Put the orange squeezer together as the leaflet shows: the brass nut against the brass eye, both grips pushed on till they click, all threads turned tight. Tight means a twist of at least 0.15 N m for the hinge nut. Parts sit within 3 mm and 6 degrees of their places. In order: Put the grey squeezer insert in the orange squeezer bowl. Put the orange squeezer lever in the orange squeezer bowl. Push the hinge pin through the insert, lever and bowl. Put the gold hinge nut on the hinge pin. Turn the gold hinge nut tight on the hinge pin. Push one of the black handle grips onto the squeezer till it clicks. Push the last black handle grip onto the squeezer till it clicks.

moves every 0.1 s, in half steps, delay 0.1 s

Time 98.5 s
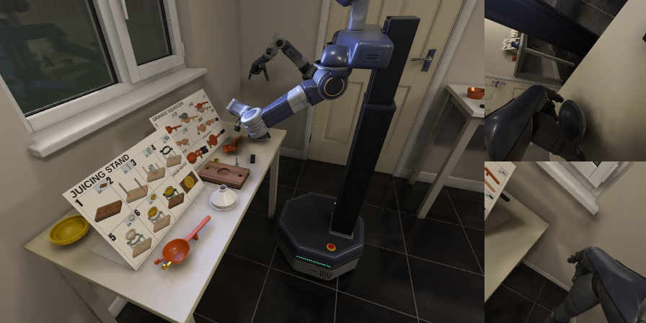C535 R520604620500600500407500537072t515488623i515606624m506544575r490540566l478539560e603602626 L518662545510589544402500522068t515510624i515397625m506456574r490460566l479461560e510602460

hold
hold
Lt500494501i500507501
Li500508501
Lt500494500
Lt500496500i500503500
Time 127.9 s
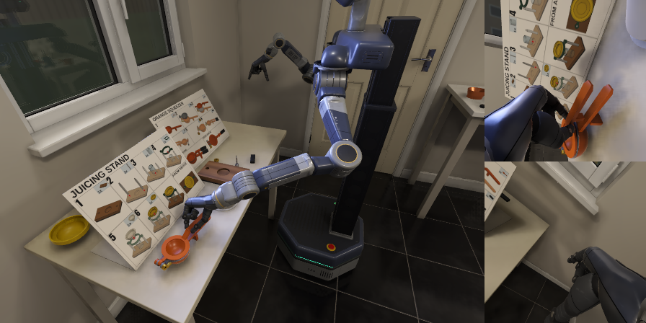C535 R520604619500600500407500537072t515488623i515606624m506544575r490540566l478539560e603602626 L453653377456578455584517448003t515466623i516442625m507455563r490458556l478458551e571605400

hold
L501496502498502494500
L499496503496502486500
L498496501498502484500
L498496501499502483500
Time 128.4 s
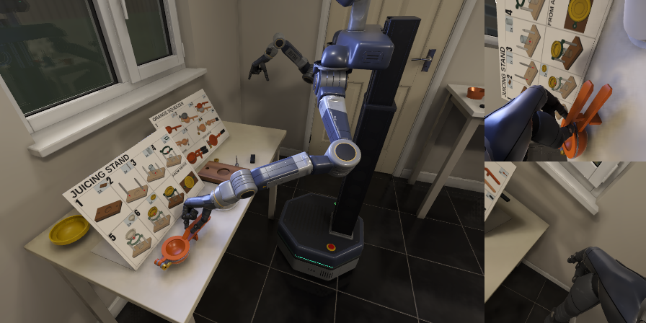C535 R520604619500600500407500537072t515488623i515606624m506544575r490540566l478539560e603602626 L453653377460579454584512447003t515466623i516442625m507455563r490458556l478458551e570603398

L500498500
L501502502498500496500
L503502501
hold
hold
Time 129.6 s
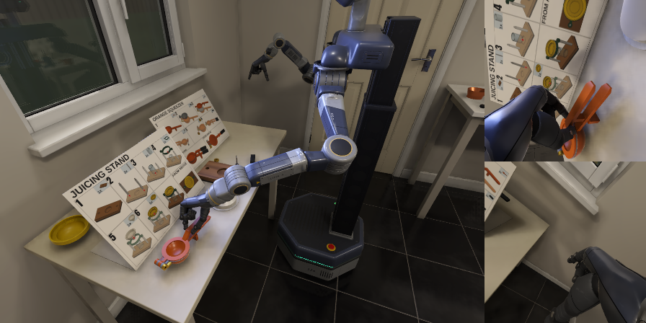C535 R520604619500600500407500537072t515488623i515606624m506544575r490540566l478539560e603602626 L452653377466582454584505447007t515469624i516438625m507455563r490458556l478458551e566599397

Lm500501504r500501506l500501503
Lm500501507r500501504l501502503
Lm500500506r500500503l501502503
Lt500500501m500500505r500500502
Lr500500502l500500502
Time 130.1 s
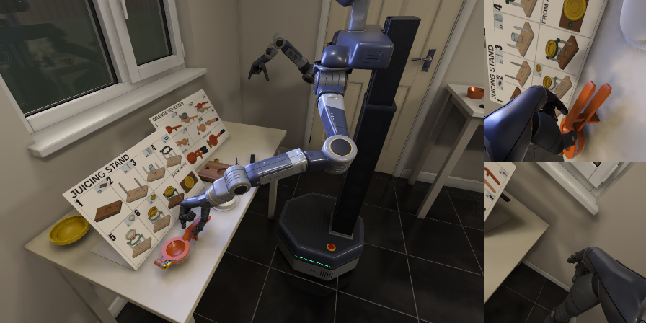C535 R520604619500600500407500537072t515488623i515606624m506544575r490540566l478539560e603602626 L452653377466582454584505447020t515478624i516429625m507457572r490460562l479461556e566599397

L503490501r500500502
L503476503502502499500r500500502l500500501e503482492
L507464512504510498500l500500502
L514458529504520494500r500500501
L518466544507530491500
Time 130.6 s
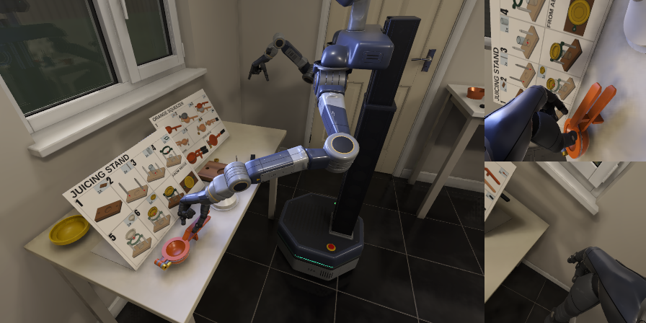C535 R520604619500600500407500537072t515488623i515606624m506544575r490540566l478539560e603602626 L453649379465583456583505444020t515478625i516429625m507457574r490460565l479462559e567597396

L521480556511538489500
L524490562512542486500
L525492565513548484500e478488498
L525492565512550482500
L524494564509550481500
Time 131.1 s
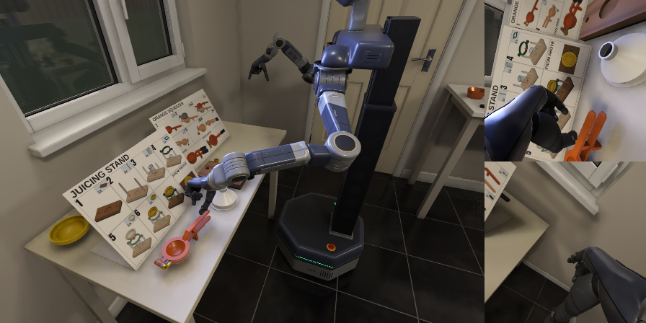C535 R520604619500600500407500537072t515488623i515606624m506544575r490540566l478539560e603602626 L459644395463590477557503418020t515478625i516429625m507457574r490460566l478461560e566595395

L522498562507550480500
L520498559504550479500
L519500557504552479500e437474509
L519500555502552480500
L518500553500550478500
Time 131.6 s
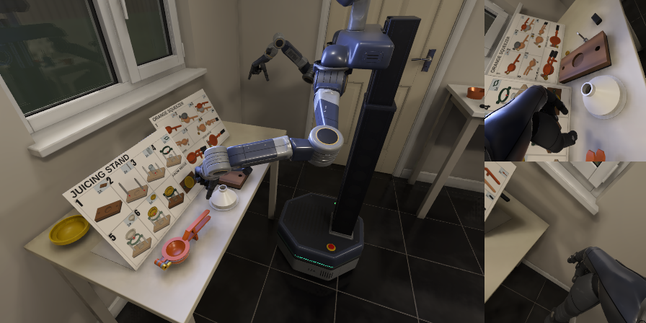C535 R520604619500600500407500537072t515488623i515606624m506544575r490540566l478539560e603602626 L465644412474597498513501401020t515478625i516429625m507457574r490460566l478461560e553590396

L519500555498548479500
L517500556496550480500
L517500556493550479500e431480537
L518500558492550480500e434478540
L519502557490550482500e440484543
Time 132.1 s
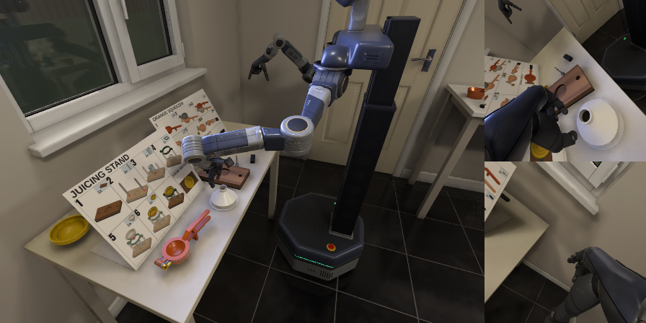C535 R520604619500600500407500537072t515488623i515606624m506544575r490540566l478539560e603602626 L470644428495600503465501406020t515478625i516429625m507457574r490460566l478461560e535585404

L519502557489550483500e441486546
L519500557485548485500
L520500559483548485500
L520500559484550487500
L520500559485550489500
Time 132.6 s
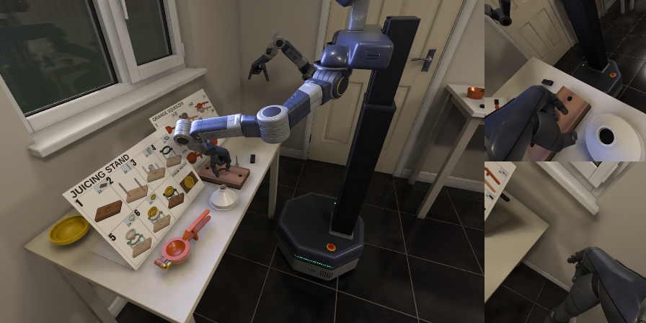C535 R520604619500600500407500537072t515488623i515606624m506544575r490540566l478539560e603602626 L475645443509599489426499433020t515478625i516429625m507457574r490460566l478461560e520581416

L520500559483550490500e459478556
L523500560480550493500e456462560
L523500560481550495500e455458569
L524502564481548495500e462462574
L525504565480548498500e465476582
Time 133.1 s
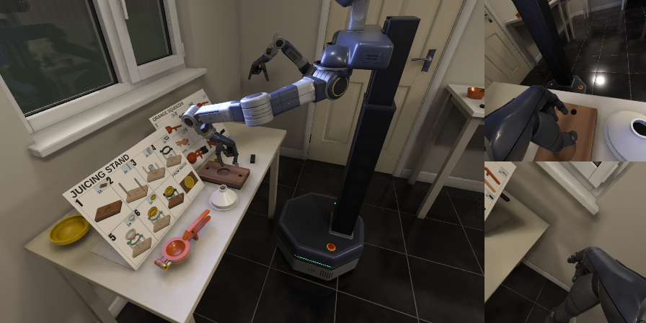C535 R520604620500600500407500537072t515488623i515606624m506544575r490540566l478539560e603602626 L480645459506594468403498476020t515478625i516429625m507457574r490460566l478461560e508574431

L528506566480550500500e474492578
L530508568481550501500e479502580
L532512571480548504500e483506589
L532516576481548506500e488512596
L530524572483546505500e496518595
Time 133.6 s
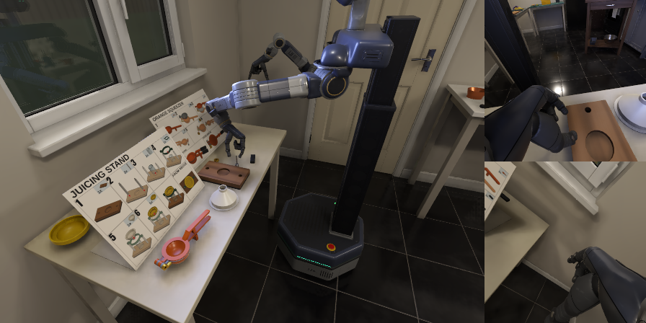C535 R520604620500600500407500537072t515488623i515606624m506544575r490540566l478539560e603602626 L486647475489587452402498519020t515478625i516429625m507457574r490460566l478461560e501571453

L527534560484540504500e503524594
L520538542489528505500
L510538520494514502500
L503526503
L501512497
